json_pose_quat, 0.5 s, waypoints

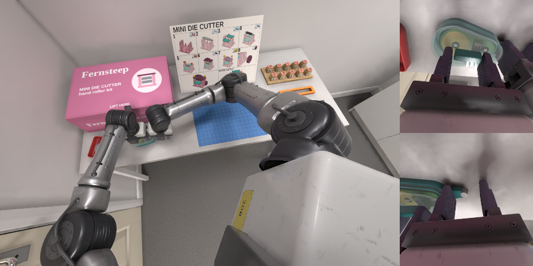R 455 -212 19, 12 7 -99, -84 -53 -14, 42. L 525 -153 51, 2 -1 -100, -85 -53 -1, 45. Base. Camera 185 -52 676, 16 -35 -92, -91 -42 0
{"right": {"position": [0.455, -0.212, 0.019], "rotation": [0.060, -0.873, 0.483, -0.034], "gripper": 0.042}, "left": {"position": [0.525, -0.153, 0.051], "rotation": [0.001, -0.875, 0.484, -0.009], "gripper": 0.045}, "base": [0.000, 0.000, 0.000]}

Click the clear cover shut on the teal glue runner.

{"right": {"position": [0.445, -0.213, 0.046], "rotation": [0.053, -0.874, 0.482, -0.028]}, "left": {"position": [0.524, -0.149, 0.075], "rotation": [0.003, -0.875, 0.484, -0.009], "gripper": 0.055}}
